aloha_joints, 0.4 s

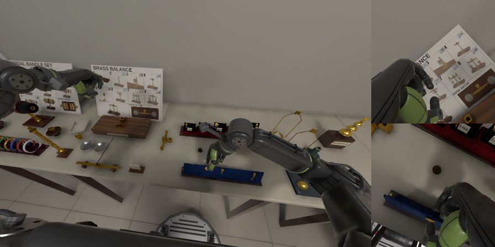R joints 53 36 -63 123 66 -95 86, 327 -56 61, -55 27 -79, 82 -1 -57, 12, tips 18 28 107, 18 66 108, 6 44 74, -10 40 66, -21 40 59. L joints 20 80 2 109 78 -55 11, 503 413 269, 37 -7 -93, -91 17 -37, 6, tips 18 -32 106, 18 -63 108, 6 -43 74, -10 -40 66, -22 -40 59. Torso joints 444. Base. Camera 102 11 553, 68 7 -73, 11 -99 0
[0.341, 1.397, 0.030, 1.906, 1.355, -0.961, 0.193, 0.06, 0.018, -0.032, 0.106, 0.018, -0.063, 0.108, 0.006, -0.043, 0.074, -0.010, -0.040, 0.066, -0.022, -0.040, 0.059, 0.927, 0.631, -1.095, 2.153, 1.154, -1.666, 1.498, 0.12, 0.018, 0.028, 0.107, 0.018, 0.066, 0.108, 0.006, 0.044, 0.074, -0.010, 0.040, 0.066, -0.021, 0.040, 0.059, 0.444, 0.000, 0.000, 0.000]

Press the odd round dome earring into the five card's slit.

[0.341, 1.398, 0.030, 1.906, 1.355, -0.961, 0.193, 0.06, 0.017, -0.032, 0.106, 0.018, -0.062, 0.108, 0.006, -0.043, 0.073, -0.010, -0.040, 0.065, -0.021, -0.039, 0.058, 0.903, 0.635, -1.111, 2.160, 1.117, -1.647, 1.502, 0.12, 0.018, 0.027, 0.107, 0.018, 0.065, 0.108, 0.006, 0.044, 0.074, -0.010, 0.040, 0.066, -0.021, 0.040, 0.059, 0.444, 0.000, 0.000, 0.000]
